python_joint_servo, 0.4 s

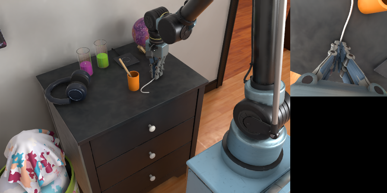R joints -6 13 141 0 89 -104, 742 53 21, 0 0 -100, 94 34 0, 4. Camera -69 636 740, 64 -41 -65, -55 -83 -2
arm.servo_j([-0.108, 0.222, 2.461, 0.000, 1.561, -1.809])
arm.gripper.move(0.004)

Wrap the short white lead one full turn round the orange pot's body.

arm.servo_j([-0.130, 0.234, 2.456, -0.003, 1.557, -1.193])
arm.gripper.move(0.000)
